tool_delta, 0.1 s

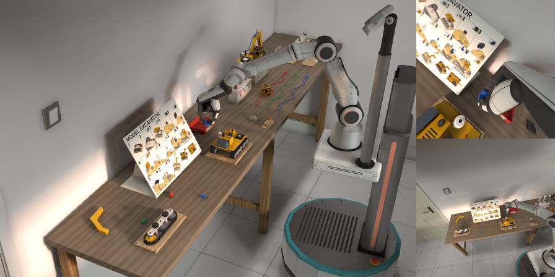R -7 1315 2282, -3 100 -9, -97 -1 24, 7, tips 21 45 177, 22 83 178, 9 64 89, -15 60 80, -31 59 72. Base. Camera 1447, 0 53 85, 100 0 0

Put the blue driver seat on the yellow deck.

R499479497503501481493t501512497i502489497m500500500r500500500l501500500
